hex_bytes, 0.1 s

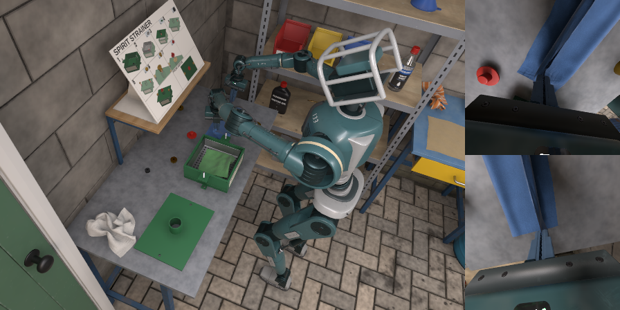R 102 1173 1374, -9 99 -11, -93 -5 36, 2. L 26 1174 1157, 3 100 6, 100 -2 -4, 2. Base. Camera 1228, 7 76 64, 100 -9 0

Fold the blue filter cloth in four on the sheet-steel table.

7F480F8317ED802801FFF8057E482C7F78057D5FFF800800800
